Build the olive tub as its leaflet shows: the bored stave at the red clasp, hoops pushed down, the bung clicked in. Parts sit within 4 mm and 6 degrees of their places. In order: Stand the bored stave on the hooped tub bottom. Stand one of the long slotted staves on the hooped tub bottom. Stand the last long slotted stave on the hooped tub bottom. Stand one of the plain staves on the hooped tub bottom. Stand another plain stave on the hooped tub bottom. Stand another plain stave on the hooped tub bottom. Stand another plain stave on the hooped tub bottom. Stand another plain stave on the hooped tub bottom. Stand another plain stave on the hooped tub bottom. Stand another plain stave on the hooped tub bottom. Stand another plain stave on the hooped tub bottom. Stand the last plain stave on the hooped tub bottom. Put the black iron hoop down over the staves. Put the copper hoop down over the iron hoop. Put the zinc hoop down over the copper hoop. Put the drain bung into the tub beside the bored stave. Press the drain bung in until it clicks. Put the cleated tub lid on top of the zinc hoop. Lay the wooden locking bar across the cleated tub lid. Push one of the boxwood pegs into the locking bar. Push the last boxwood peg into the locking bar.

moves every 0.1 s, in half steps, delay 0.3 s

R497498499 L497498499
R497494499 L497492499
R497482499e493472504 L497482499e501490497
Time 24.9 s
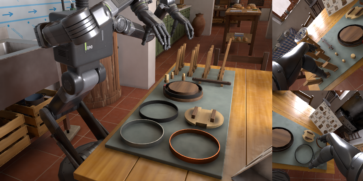C525 R520554487500600500581500441096t515488623i521606624m504606625r487607622l472604602e455528439 L566566590500600500419500559096t515512623i521394624m504394625r487393622l472396602e518572652

R497466499e487448505 L497466499e500478496
R496450500499500498500e483432507 L497452499499500498500e498462497
R496446500e486434508 L496446500e500452500
R497446499e488440507 L497446499e503452501
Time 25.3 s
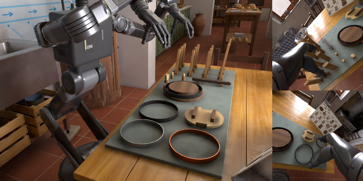C525 R520552487500600500581500441096t515488623i521606624m504606625r487607622l472604602e455526440 L566564590500600500419500559096t515512623i521394624m504394625r487393622l472396602e518571652

R499456498e492450507 L499454498e502458499
R499462498e493454504 L499460498e499462498
R499460498e493454504 L499458498e497460499
R499458498e493452504 L499458498e497460499
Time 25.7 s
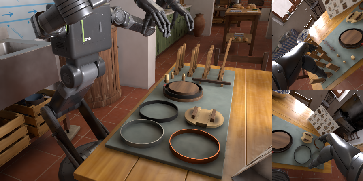C525 R520541487500600499581499441096t515488623i521606624m504606625r487607622l472604602e452512441 L566553590501600499419501559096t515512623i521394624m504394625r487393622l472396602e519561651

R498456497e493450504 L499454498e500456500
R498462497e495456503 L498460497e499462498
R499460498e497456504 L498460497e499462498
R499460498e497454504 L499460498e501462497
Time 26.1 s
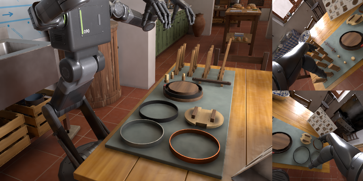C525 R520533487500600500581500441096t515488623i521606624m504606625r487607622l472604602e450502442 L566545590500600499419501559096t515512623i521394624m504394625r487393622l472396602e518552651

R497462499e497456504 L499462498e501466497
R497468499e498460501 L497466499e500472496
R497478499e500466500 L497476499e496482493
Re500480500 Le497492495
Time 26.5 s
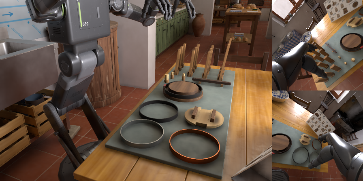C525 R520526487500600500581500441096t515488623i521606624m504606625r487607622l472604602e449493442 L566537590501600499419501559096t515512623i521394624m504394625r487393622l472396602e518544651

hold
L496500497501500502500
hold
hold
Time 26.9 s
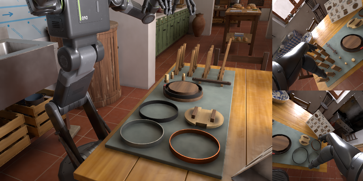C525 R520521487500600499581500441096t515488623i521606624m504606625r487607622l472604602e448486442 L566533590501600499419501559096t515512623i521394624m504394625r487393622l472396602e518540650

hold
L497496499r500504501
Li501500500m501500500r500524499l501512505
Li502500500m502500500r501558481l504543504
Lr502560455l507563481
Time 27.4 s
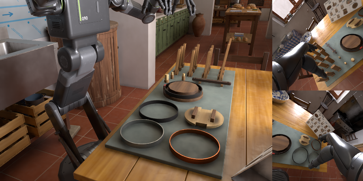C525 R520521487500600499581500441096t515488623i521606624m504606625r487607622l472604602e448486442 L566533590500600500419500559096t515512623i521394624m504394625r487393622l472396602e518540651

Li502500500r503540449l506551456
Ll503524456
Ll501502474
Ll500500494
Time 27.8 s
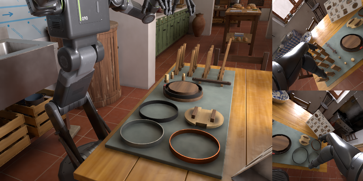C525 R520521487500600499581500441096t515488623i521606624m504606625r487607622l472604602e448486442 L566533590500600500419500559096t515512623i522395624m505394625r487436614l474424609e518540651

L500500500502500499500t500497501i500507501m500504500r500499496l500499497
L510512501505498497500t500491501i500512501m500509500r500499497e493492508
L524528505511494496500t500489501i500514501m500512500e489484517
L539548508516490496500t500489500i500512500m500512500e490484515
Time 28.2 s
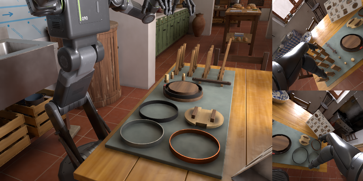C525 R520521487500600499581500441096t515488623i521606624m504606625r487607622l472604602e448486442 L566533590500600500419500559096t515512623i524395624m506394625r490461569l479461562e518540651

L550562511519488494500t500489500i500511500m500512500
L556570515521488493500t500487500i500511500m500512500
L557576516523488492500t500486500i500511500m500512500
L555578520523490492500t500488500i500512500m500512500e501506497
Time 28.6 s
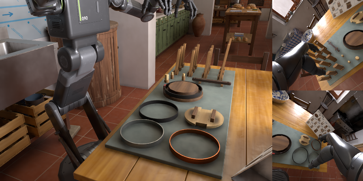C525 R520521487500600500581500441096t515488623i521606624m504606625r487607622l472604602e448486442 L571539591501600507417497556079t515501624i524410626m506406625r490460566l478461560e517537653

L551580522520490491500t500489500i500511500m500512500e501516493
L546582525517490490500t500490500i500506500m501510500
L538582527517490490500i500503500m501505500
L528582526514492492500t500497500m500503500
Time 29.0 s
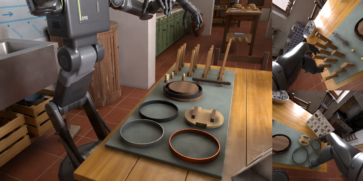C525 R520521487500600499581500441096t515488623i521606624m504606625r487607622l472604602e448486442 L582553595504598521413493549053t515488624i524422626m506419625r490460566l478461560e517536654

L517578523510496492500i500502500
L507564512504498495500t500492498i499506498m500506498r500500498l501500498
L499542503t500499500i500500499m500501500r500500499l501500500
L497518499i500499500m500499500
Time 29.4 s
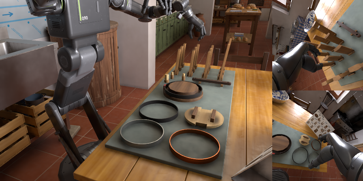C525 R520521487500600499581500441096t515488623i521606624m504606625r487607622l472604602e448486442 L592572602507593535409492541032t515477624i524430626m507430625r490460566l478461560e516540652

L497504499r500500501
hold
hold
hold
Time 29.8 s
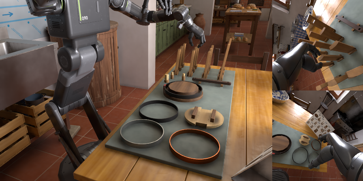C525 R520521487500600499581500441096t515488623i521606624m504606625r487607622l472604602e448486442 L593582603509593537409493540026t515473624i523433624m506433625r490460565l479461559e513544652

R497498499
L496494497
L496492497
hold
L497496499
hold
Lt500499500
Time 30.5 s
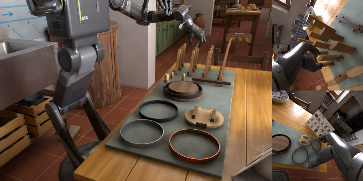C525 R520521487500600499581500441096t515488623i521606624m504606625r487607622l472604602e448486442 L593582603509592537409493540030t515476624i524431625m506430625r490460566l479461560e513544652

L497506499t500493500i500506500m500506500
L496520497t500488500i500511500m500511500
L495530498i500511500m500512500
L496532500t500496499i500502499m500501499r500500499l500500499
L497524499500502500500t501492497i499503498m500502498r500500498l500500498
Lt502486495i499505498m500504497r500500497l500500497
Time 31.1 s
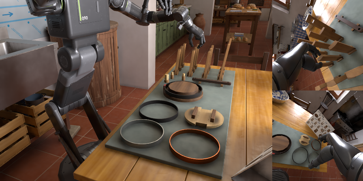C525 R520521487500600500581500441096t515488623i521606624m504606625r487607622l472604602e448486442 L593584603509593537409493540020t515470625i524436626m506435625r490460566l479461560e513545652

Lr500500497
Li499507498m500506498r500500497l501500497
Lt501489497r500500497
L497498499r500500497l501499498
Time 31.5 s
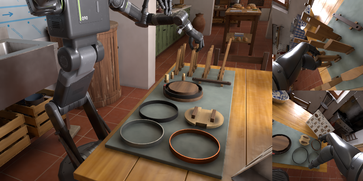C525 R520521487500600500581500441096t515488623i521606624m504606625r487607622l472604602e448486442 L593589603509592537409493541010t515464623i523440625m506439624r490460564l479461558e512547651

Li499506498r500500497l500500498
L497486499
L497468499m499505498r500499497l500500498
L496450497
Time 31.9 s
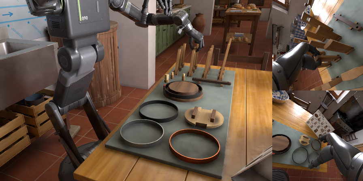C525 R520521487500600500581500441096t515488623i521606624m504606625r487607622l472604602e448486442 L593589603509593537409493541010t515465624i523440625m507440624r490460561l479460555e512547651

L491444496
L472446483502498499500r499499499l500499498
L444452465
L427462442502498499500
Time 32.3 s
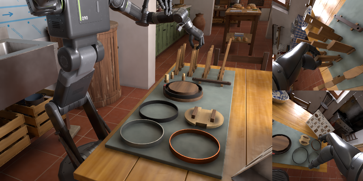C525 R520521487500600499581500441096t515488623i521606624m504606625r487607622l472604602e448486442 L593584603509593537409493541010t515465624i524440625m506440624r491459558l479460553e513545652

L422474426499498498500r500499499l500499499
L427484415
L432490407496500497500
L433494404
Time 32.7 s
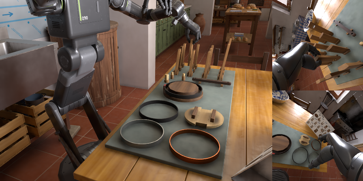C525 R520521487500600499581500441096t515488623i521606624m504606625r487607622l472604602e448486442 L583575596510592538409493540010t515465624i523440625m506440624r490459557l478459551e514543652

L431496408
L425496411500500500500
L424496412499502498500e526542410
L429498418e545492434
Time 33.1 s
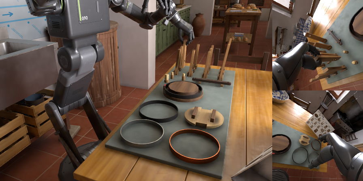C525 R520521487500600499581500441096t515488623i521606624m504606625r487607622l472604602e448486442 L569573578511593536408496540010t515465624i523440625m506440624r490458556l478458551e520551642

L439498431e566436459
L448498444500500500500e574406468
L448500447e570400452
L446502443e562406434
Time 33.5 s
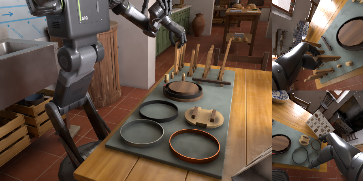C525 R520521487500600499581500441096t515488623i521606624m504606625r487607622l472604602e448486442 L556573561512593535409497540010t515465624i523440625m506440624r490458556l478458551e527557624

L441500439498500501500e552412416
L441504430e538424396
L443510422499500498500e526440382
L469516437e511456409
